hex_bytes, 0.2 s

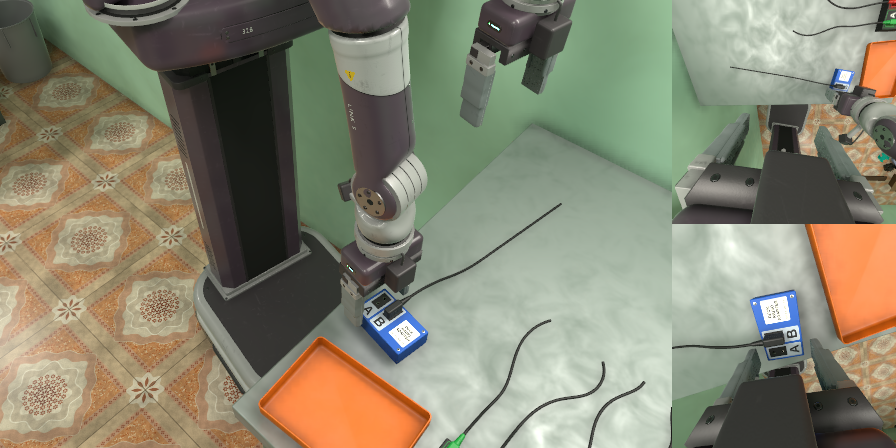R 57 674 441, 0 100 0, -79 0 -61, 72. L 199 429 564, 0 100 0, -81 0 -59, 94. Camera 1519, 0 76 65, 100 0 0

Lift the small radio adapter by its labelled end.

7FF8038C18008008003BE800800800800800800000
